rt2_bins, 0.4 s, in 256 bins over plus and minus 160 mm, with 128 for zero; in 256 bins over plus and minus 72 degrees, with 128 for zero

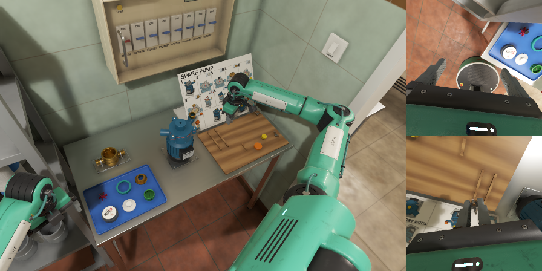R 500 -588 146, 1 -1 -100, -11 99 -1, 14. L 608 155 205, 0 0 -100, 0 -100 0, 110. Base. Camera 155 158 996, 34 -54 -77, -78 -62 9

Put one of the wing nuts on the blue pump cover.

0 150 189 162 128 128 154 255 128 128 128 128 128 128 0 128 128 128
